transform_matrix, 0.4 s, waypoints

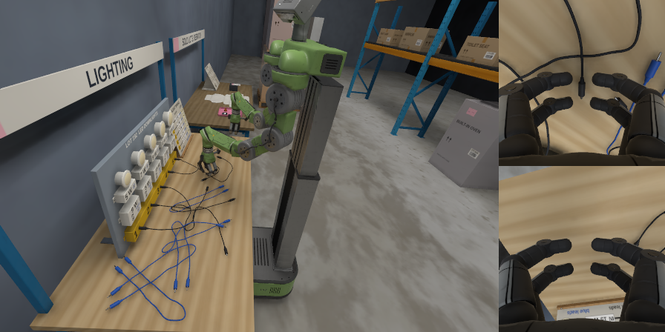R 271 -486 918, 0 0 -100, 18 98 0, 22, tips 18 -19 131, 18 19 131, -18 19 131, -18 -20 131. L 409 -94 824, 0 1 -100, -69 72 1, 22, tips 18 19 131, 18 -19 131, -18 -19 131, -18 19 131. Base. Camera 249 1067 1636, -6 -84 -54, -100 1 10
right matrix: -0.984 0.178 0.001 0.271 0.178 0.984 0.003 -0.486 -0.001 0.003 -1.000 0.918; gripper: 0.022; thumb: 0.018 -0.019 0.131; index: 0.018 0.019 0.131; middle: -0.018 0.019 0.131; ring: -0.018 -0.020 0.131
left matrix: -0.723 -0.691 0.002 0.409 -0.691 0.723 0.014 -0.094 -0.011 0.009 -1.000 0.824; gripper: 0.022; thumb: 0.018 0.019 0.131; index: 0.018 -0.019 0.131; middle: -0.018 -0.019 0.131; ring: -0.018 0.019 0.131
base: 0.000 0.000 0.000

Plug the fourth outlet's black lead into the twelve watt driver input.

right matrix: -0.984 0.178 0.002 0.271 0.178 0.984 0.002 -0.485 -0.001 0.003 -1.000 0.918; thumb: 0.018 -0.020 0.131; middle: -0.018 0.020 0.131; ring: -0.018 -0.019 0.131
left matrix: -0.727 -0.686 0.005 0.408 -0.686 0.727 0.000 -0.093 -0.003 -0.003 -1.000 0.775; thumb: 0.018 0.020 0.131; index: 0.018 -0.019 0.130
